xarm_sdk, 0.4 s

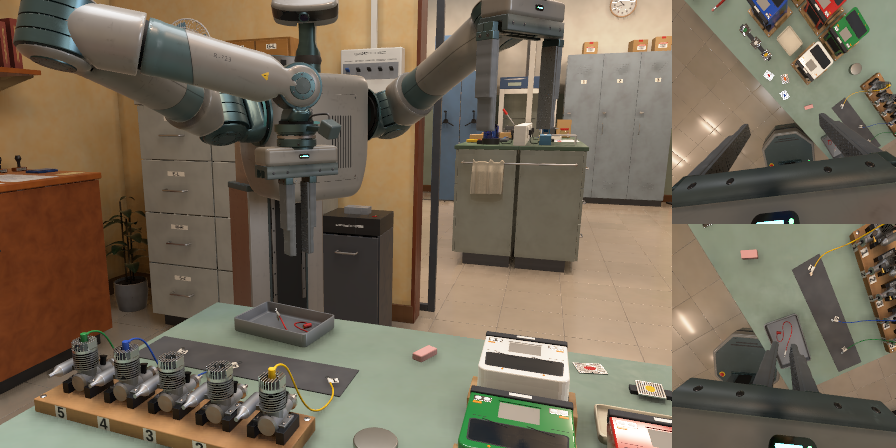R 432 -267 154, 0 0 -100, -6 -100 0, 22. L 686 -49 357, 0 0 -100, 0 -100 0, 128. Camera 1167 -715 365, -80 57 -20, 58 81 -1
right.set_servo_cartesian([432.2, -267.5, 153.6, -179.8, 0.0, -3.3])
right.set_gripper_position(143)
left.set_servo_cartesian([685.8, -49.3, 357.5, -179.9, 0.1, 0.0])
left.set_gripper_position(850)

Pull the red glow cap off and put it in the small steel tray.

finish()
